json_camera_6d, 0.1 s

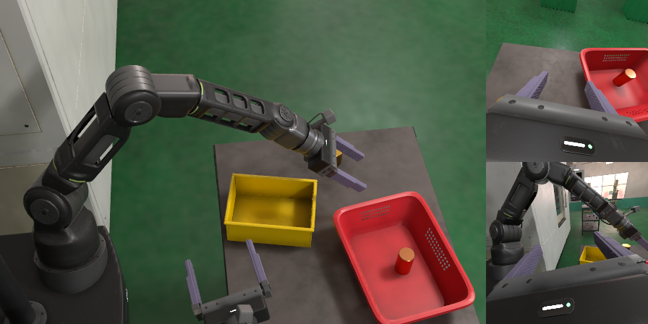R -43 182 1248, -25 -71 66, 95 -32 2, 110. L 273 21 1561, 78 42 46, -6 79 -62, 80. Camera 1356, -3 -62 -78
{"right": {"position": [-0.043, 0.182, 1.248], "rotation": [-0.192, -0.633, -0.750, 0.949, -0.315, 0.023], "gripper": 0.110}, "left": {"position": [0.273, 0.021, 1.561], "rotation": [0.623, -0.453, -0.637, -0.058, 0.786, -0.616], "gripper": 0.080}}

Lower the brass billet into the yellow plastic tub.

{"right": {"position": [-0.043, 0.181, 1.248], "rotation": [-0.193, -0.633, -0.749, 0.949, -0.315, 0.022], "gripper": 0.110}, "left": {"position": [0.251, -0.011, 1.595], "rotation": [0.616, -0.493, -0.615, 0.012, 0.786, -0.619], "gripper": 0.080}}
